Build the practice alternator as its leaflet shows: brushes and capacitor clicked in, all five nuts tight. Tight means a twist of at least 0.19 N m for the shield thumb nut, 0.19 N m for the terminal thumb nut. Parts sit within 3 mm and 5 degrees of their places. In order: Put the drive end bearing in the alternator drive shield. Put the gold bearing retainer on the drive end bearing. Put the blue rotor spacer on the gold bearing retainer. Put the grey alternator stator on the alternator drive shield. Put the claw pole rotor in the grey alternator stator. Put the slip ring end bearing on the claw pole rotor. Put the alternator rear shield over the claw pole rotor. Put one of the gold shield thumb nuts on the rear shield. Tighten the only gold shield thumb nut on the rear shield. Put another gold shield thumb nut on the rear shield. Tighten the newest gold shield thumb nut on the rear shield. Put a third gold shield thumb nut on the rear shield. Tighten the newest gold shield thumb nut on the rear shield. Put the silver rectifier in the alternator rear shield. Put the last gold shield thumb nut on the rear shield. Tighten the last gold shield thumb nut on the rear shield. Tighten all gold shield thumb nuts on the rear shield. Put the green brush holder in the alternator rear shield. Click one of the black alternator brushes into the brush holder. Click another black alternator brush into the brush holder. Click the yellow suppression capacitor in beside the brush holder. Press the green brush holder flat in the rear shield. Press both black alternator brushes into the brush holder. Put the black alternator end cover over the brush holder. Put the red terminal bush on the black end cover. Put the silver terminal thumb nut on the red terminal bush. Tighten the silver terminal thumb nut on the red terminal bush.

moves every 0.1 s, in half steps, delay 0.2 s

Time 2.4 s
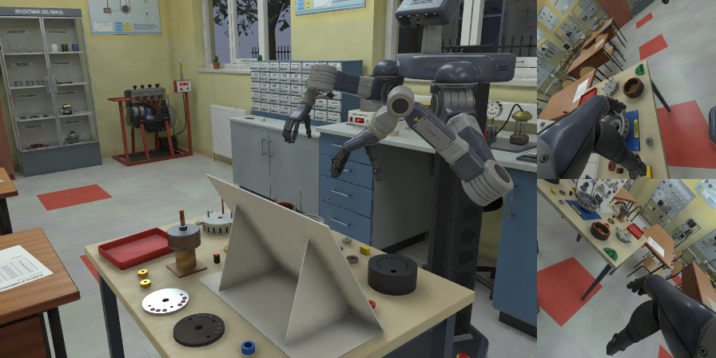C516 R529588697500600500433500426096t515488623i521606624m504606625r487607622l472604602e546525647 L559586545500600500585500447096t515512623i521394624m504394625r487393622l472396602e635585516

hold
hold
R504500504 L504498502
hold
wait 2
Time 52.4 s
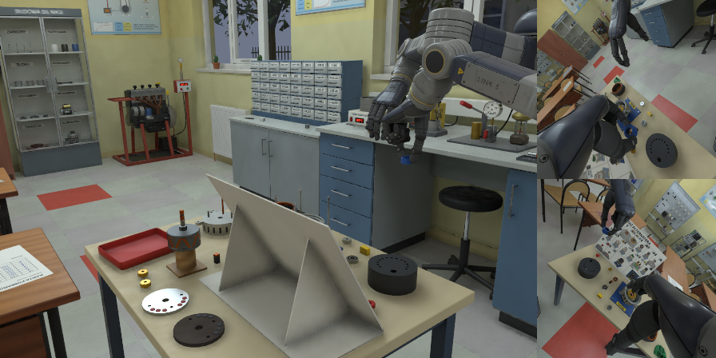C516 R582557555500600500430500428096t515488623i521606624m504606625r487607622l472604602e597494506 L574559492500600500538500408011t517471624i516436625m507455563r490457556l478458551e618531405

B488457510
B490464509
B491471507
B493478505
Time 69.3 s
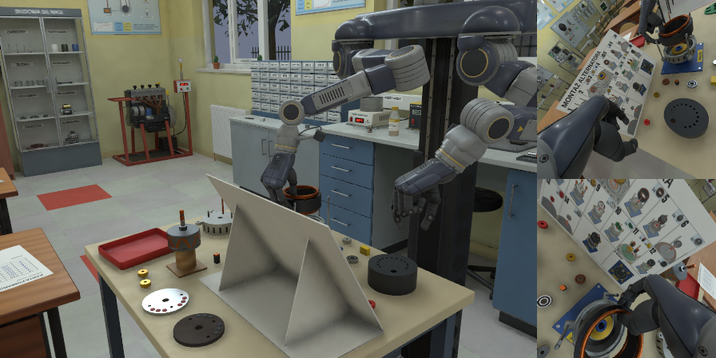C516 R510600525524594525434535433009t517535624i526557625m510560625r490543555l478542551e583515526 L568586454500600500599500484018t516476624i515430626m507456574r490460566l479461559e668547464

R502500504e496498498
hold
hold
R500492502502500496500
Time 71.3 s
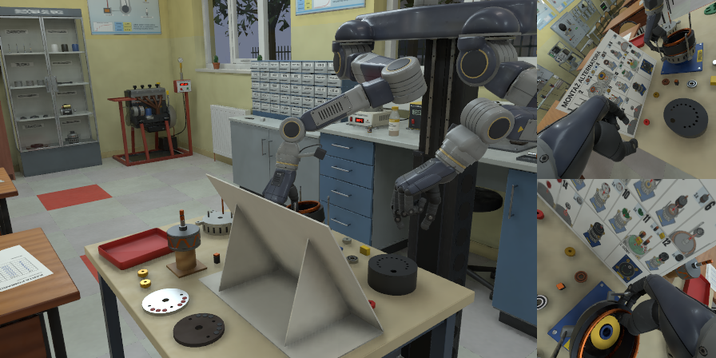C516 R510610525525594525435535433008t519535624i526557625m507558625r490543555l478542551e582521527 L568586454500600500599500484018t515476624i515430626m507456574r490460566l479461559e668547464

R500492500
R500482502i496484493m501487493
R500472502
R500466502
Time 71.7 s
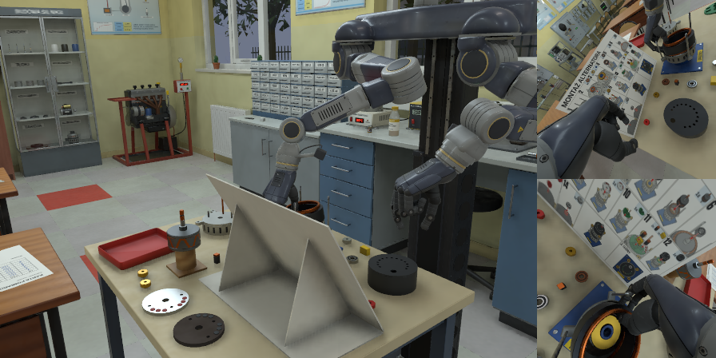C516 R510610525525593525435536433007t518535624i524557625m503557624r490543555l478542551e582521526 L568586454500600500599500484018t516476624i515430626m507456574r490460566l479461559e668547464

R500470502502502498500t501532484i497480492m502487494e498482498
R502482504e496486498
R502490504t499531484m501486493e496492498
Re496494498
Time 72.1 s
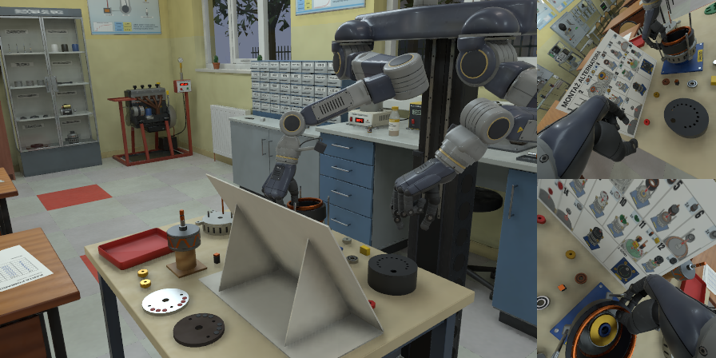C516 R510605524525594525434535433008t520536624i524560626m504557624r490543555l478542551e583518527 L568586454500600500599500484018t516476624i515430626m507456574r490460566l479461559e668547464

Rt499532484i494482492m500484491
hold
hold
R500494504506500501500
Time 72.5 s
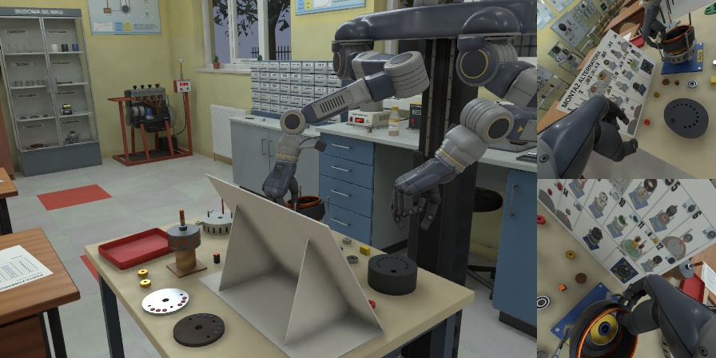C516 R510605525525594525434535434008t519536624i525559626m506558625r490543555l478542551e583517527 L568586454500600500599500484018t515476624i515430626m507456574r490460566l479461559e668547464

R498496504510500505500t499532484i498482493m495482490
R498498504511498507500
R500498504511498507500t499532484m499484491
R500496504509500507500m505489495e516506505
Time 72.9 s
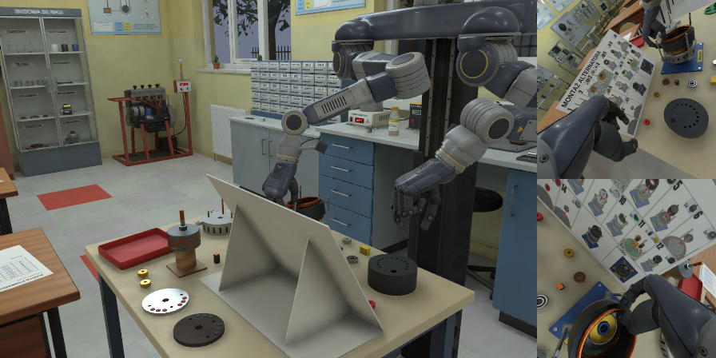C516 R510605525522594527433535435008t519536624i523559625m507558625r490543555l478542551e585518527 L568586454500600500599500484018t516476624i515430626m507456574r490460566l479461559e668547464

R500496504509500507500e516504505
R500496504508500505500t498532484m499485493
hold
hold
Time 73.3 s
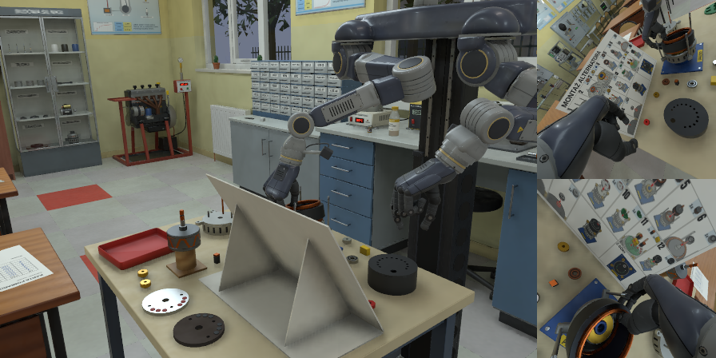C516 R509606525515593534431534437008t518535624i526559626m507558625r490543555l478542551e590521529 L568586454500600500599500484018t516476624i515430626m507456574r490460566l479461559e668547464

R497492506
R495492508e490496495
R493494509e489492493
R495494510e488496495
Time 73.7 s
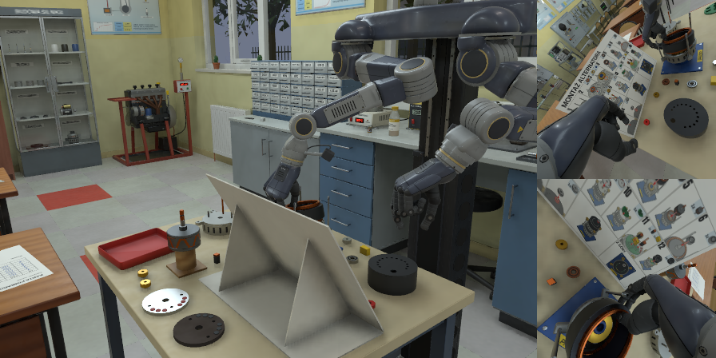C516 R509606526514593535430534437008t518535624i526559626m509558625r490543555l478542551e589521529 L568586454500600500599500484018t516476624i515430626m507456574r490460566l479461559e668547464

R497494508e494500497
Re494498497
hold
hold
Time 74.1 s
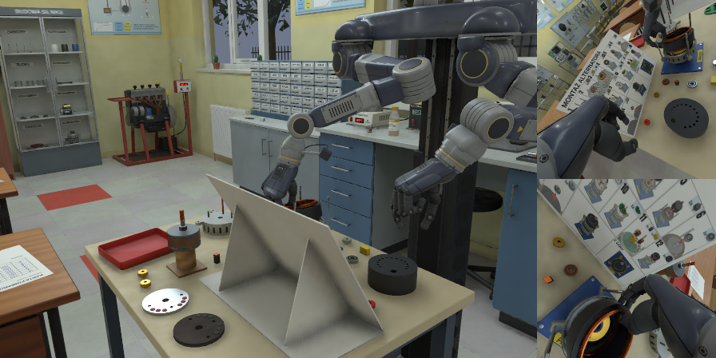C516 R508606527514593535430534437008t518535624i526559626m509558625r490543555l478542551e589521529 L568586454500600500599500484018t516476624i515430626m507456574r490460566l479461559e668547464

hold
hold
R502498502
R502502502e494500497
R502504502e494500497
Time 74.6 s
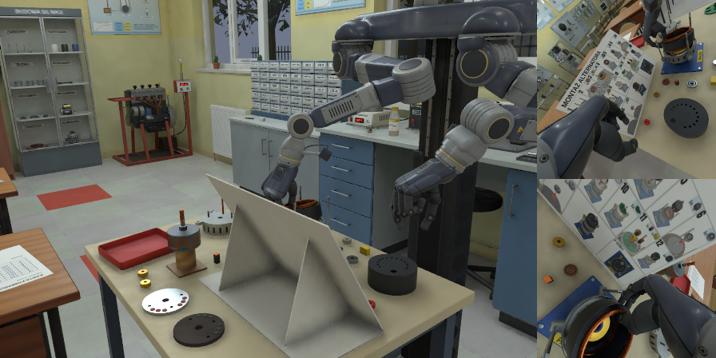C516 R508606527514593535430534437008t518535624i526559626m509558625r490543555l478542551e589522529 L568586454500600500599500484018t516476624i515430626m507456574r490460566l479461559e668547464

R502504500e494500497
Re496498498
R502498502
hold
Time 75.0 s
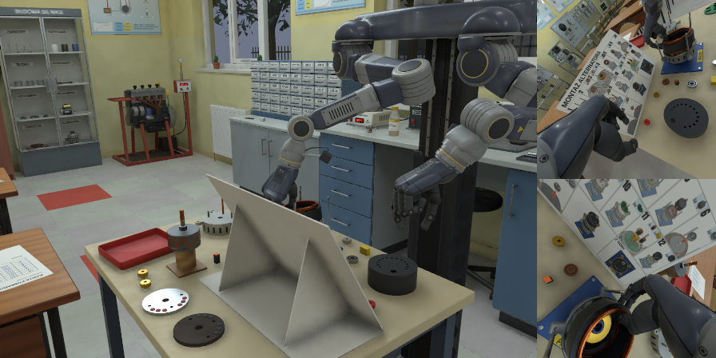C516 R508607527514593535430534437008t518535624i526559626m509558625r490543555l478542551e588522529 L568586454500600500599500484018t516476624i515430626m507456574r490460566l479461559e668547464

R502496504t497532484
R502496504
R502500504
R502504502
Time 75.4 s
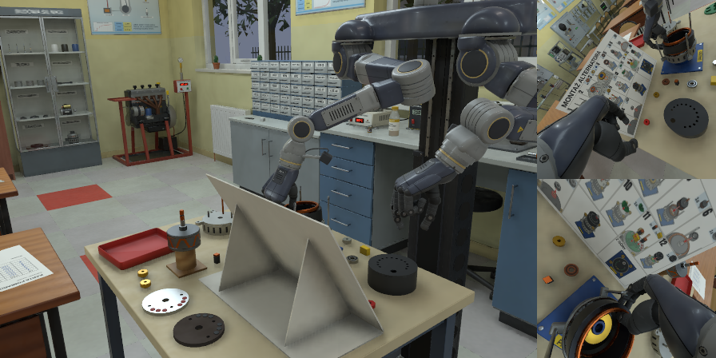C516 R508608527514593535430534437008t518535624i526559626m509558625r490543555l478542551e588522529 L568586454500600500599500484018t516476624i515430626m507456574r490460566l479461559e668547464

R502506504
R502506504
hold
hold
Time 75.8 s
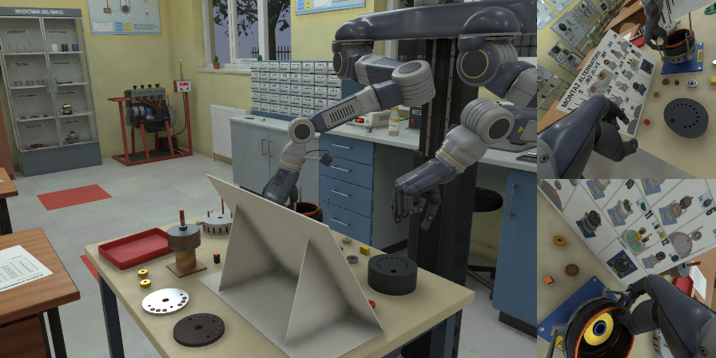C516 R508609526514593535430534437008t518535624i526558626m509558625r490543555l478542551e588523529 L569586454500600500599500484018t516476624i515430626m507456574r490460566l479461559e668547464

hold
R500494502i495484493
hold
hold
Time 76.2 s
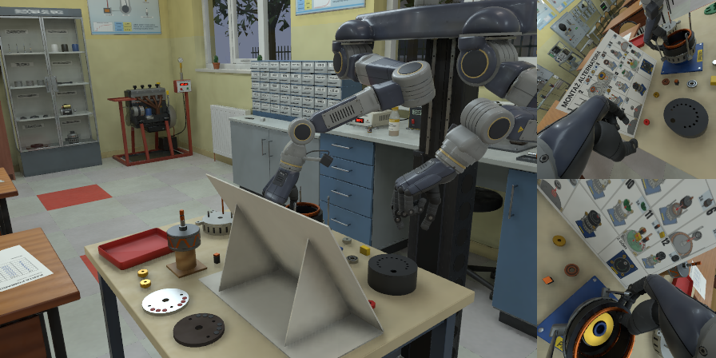C516 R508609526514592535430535437008t518535624i525558626m509558625r490543555l478542551e588523529 L568586454500600500599500484018t516476624i515430626m507456574r490460566l479461559e668547464

hold
R500492502t496532484i497482493
hold
R500494502
hold
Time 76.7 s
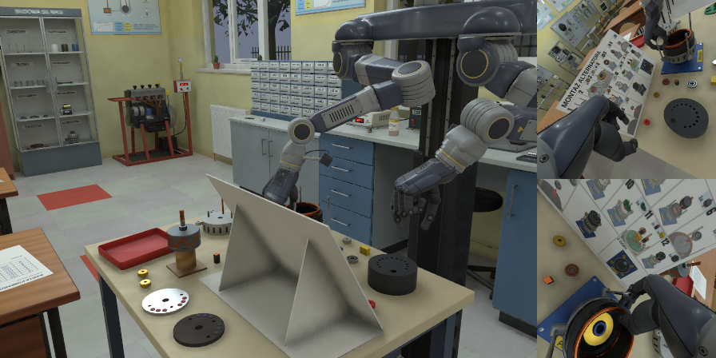C516 R508609526514593535430535437008t518535624i524558626m509558625r490543555l478542551e588523529 L568586454500600500599500484018t516476624i515430626m507456574r490460566l479461559e668547464

Ri496483493
R500492502
hold
hold
hold
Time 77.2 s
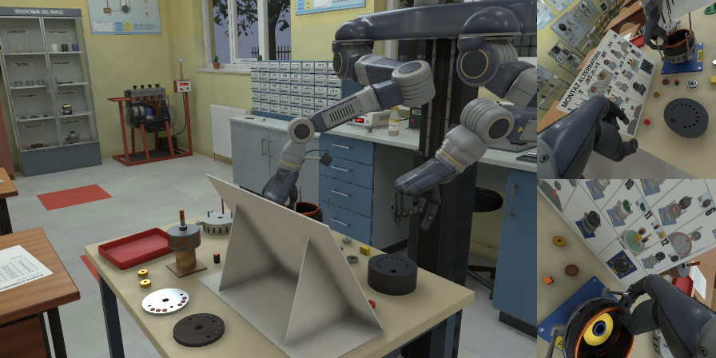C516 R508609526514593535430535437008t517535624i524558626m509558625r490543555l478542551e588523529 L568586454500600500599500484018t516476624i515430626m507456574r490460566l479461559e668547464

R502500504500500500500t499528487i497485493
Rt497514495i499493497m498493497
Rt500499500i500501500m500501500
R500498504t500498500i500502500m500502500
Rt500497500i500502500m501503500
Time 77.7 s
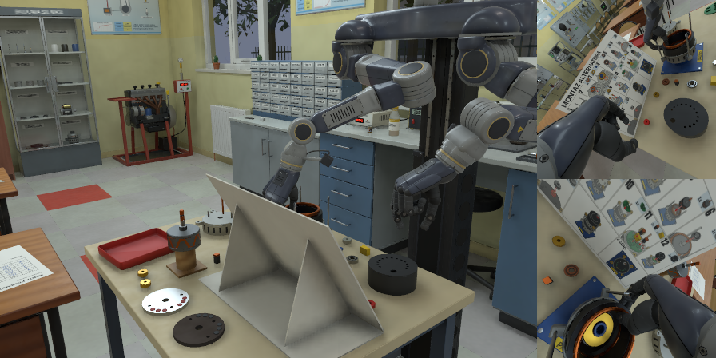C516 R508609526513593535430534437009t517535624i524559625m508558625r490543555l478542551e589523529 L568586454500600500599500484018t515476624i515430626m507456574r490460566l479461559e668547464

Rt500497500i500503500m501504500
Rt499493500i500507500m500507500r500498502l500499501
Rt498495500i500505500m498506500r500498506l501498505
Rt498497500r500499505l501498504
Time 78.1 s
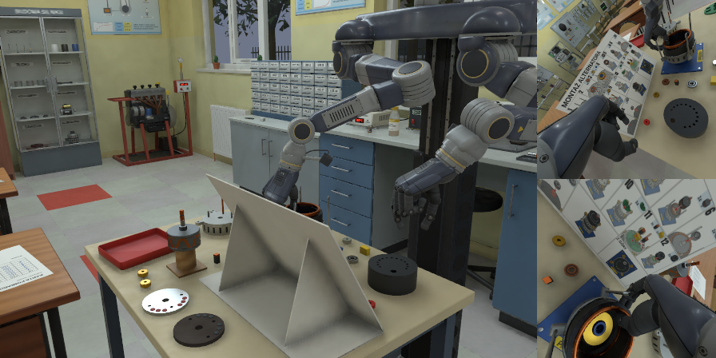C516 R508609526514593535430534437017t517531624i524563626m509562625r490542555l478542551e588523529 L568586454500600500599500484018t516476624i515430626m507456574r490460566l479461559e668547464

Rr500500503l501499506
R502498502m499500500r500500505
R502486504l500499504
R501466506498500500500r500500504l500500502
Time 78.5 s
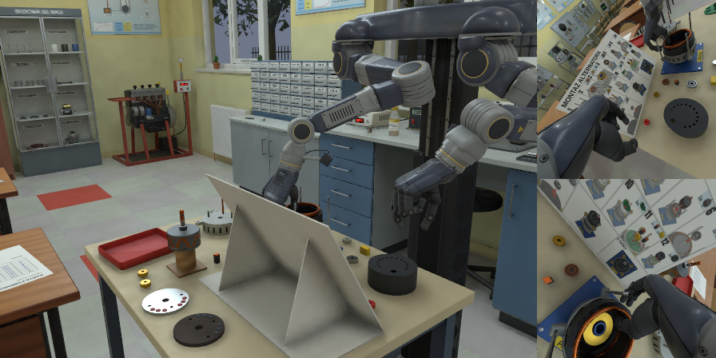C516 R508609526514593535430535437025t516526624i524567626m507567625r490541561l478540556e588523529 L568586454500600500599500484018t516476624i515430626m507456574r490460566l479461559e668547464

R491440509l500500501
R479418510496500502500e493452491
R456418518494500501500
R433434526492500503500t500498500i500502500m500502500
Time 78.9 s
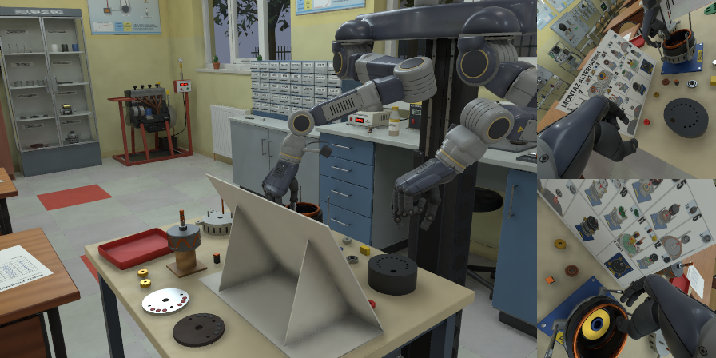C516 R507599527514593534430534437025t515526624i524567626m506567625r490540566l478539559e588517528 L569586454500600500599500484018t516476624i515430626m507456574r490460566l479461559e668547464

R413458535490500505500t500490500i500510500m500511500
R405480536488500505500t500482500i500518500m500519500e405492482
R401492528486502505500t500476500i500524500m500524500
R398494517486502505500t500474500i500526500m500525500
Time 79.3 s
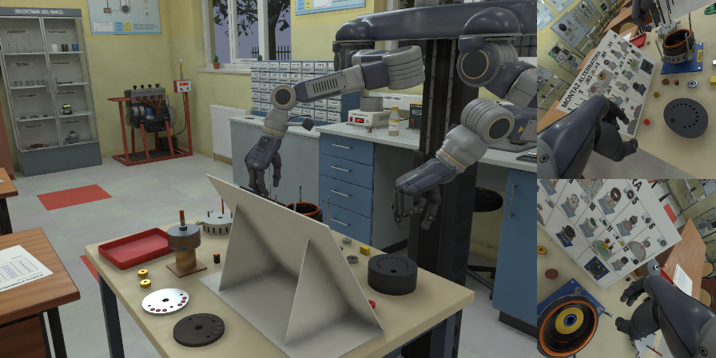C516 R494588531512595529429528435032t515523624i524570626m506570625r490541566l478539559e578513525 L569586454500600500599500484018t516476624i515430626m507456574r490460566l479461559e668547463

R400494501485500507500t500481499i500515500m500518500
R403494482485500507500i500507500e417504509
R411494462485502507500i500502500e429500512
R418494445483502507500i500502499e441500513
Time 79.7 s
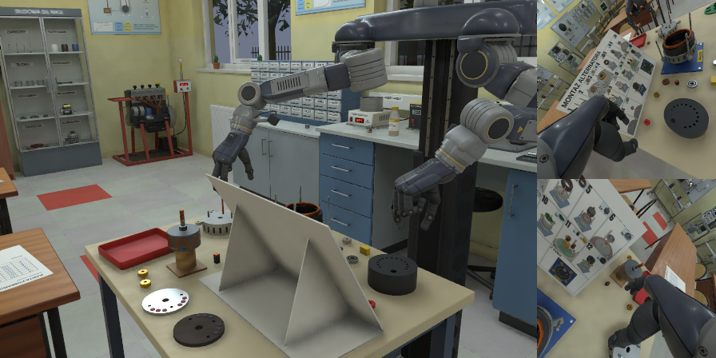C516 R469586534508598517428518433095t515492624i524601626m507602626r490541566l478539559e551514525 L568586454500600500599500484018t516476624i515430626m507456574r490460566l479461559e668547464

R426494433483500507500e451508514
R430494428485500507500e450510516
R441498435487502507500e459506514
R453502446490502505500
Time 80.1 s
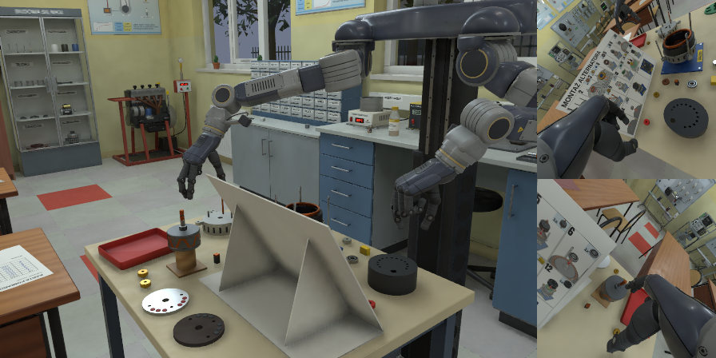C516 R453585523505600508427509432096t515490624i524603625m507603625r490541566l478539559e541514527 L568586454500600500599500484018t516476624i515430626m507456574r490460566l479461559e668547464

R469512463492500503500
R485526483496500504500
R497524494
hold
